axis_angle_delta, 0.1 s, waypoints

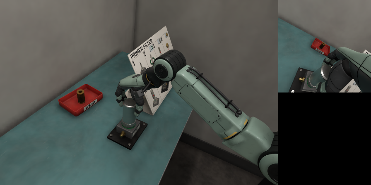R 448 -171 144, -1 0 -100, 85 -53 -1, 54, tips 19 19 149, 31 93 150, 8 93 150, -13 49 79. Camera 326 337 636, 14 -77 -63, -96 -25 9

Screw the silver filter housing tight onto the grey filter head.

position: 0.0 -0.1 0.1; rotation: 0.03 -0.01 1.00 20.1; gripper: 5.4; thumb: 0.0 -0.1 0.0; index: 0.0 0.0 0.0; middle: 0.0 0.0 0.0; ring: 0.0 0.0 0.0
